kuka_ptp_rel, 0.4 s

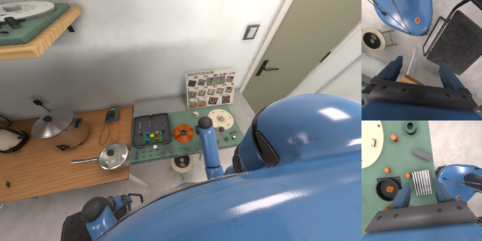R joints 18 -10 123 -15 -112 -97, 332 -355 878, -7 -23 -97, -96 29 0, 59. L joints 13 -34 137 0 -103 -2, 221 248 861, 0 0 -100, -20 98 0, 94. Torso joints 705. Base. Camera 94 -33 1620, 51 -26 -82, -45 -89 0

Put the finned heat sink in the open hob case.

R: PTP_REL {A1 0.24, A2 -1.12, A3 -4.08, A4 0.47, A5 5.09, A6 1.18}
